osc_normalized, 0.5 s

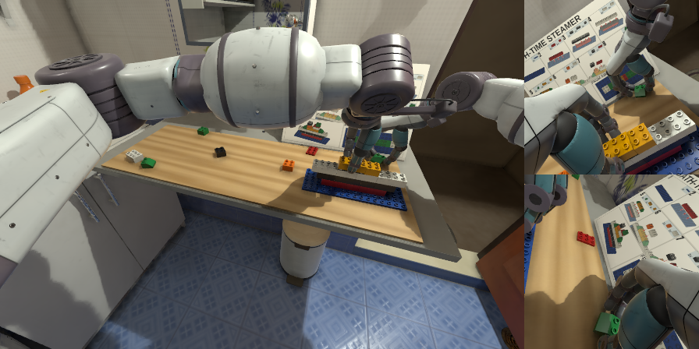R 884 -241 29, 5 -5 -100, 68 73 0, 36, tips 21 29 153, 34 87 155, 9 82 154. L 731 -122 97, 4 -2 -100, -99 10 -4, 25, tips 21 -33 153, 35 -78 155, 9 -78 154. Base. Head 11 38. Camera 264 17 385, 77 15 -61, 20 -98 0

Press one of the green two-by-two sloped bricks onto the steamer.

[-0.003, -0.003, 0.027, 0.000, 0.000, 0.000, 0.49, 0.001, -0.008, 0.001, 0.000, -0.036, -0.003, 0.000, 0.002, 0.002, 0.004, -0.001, -0.083, 0.000, 0.000, 0.000, 0.83, 0.000, 0.000, 0.000, 0.000, 0.000, 0.000, 0.000, 0.000, 0.000, 0.000, 0.000, 0.000, 0.000, 0.000]
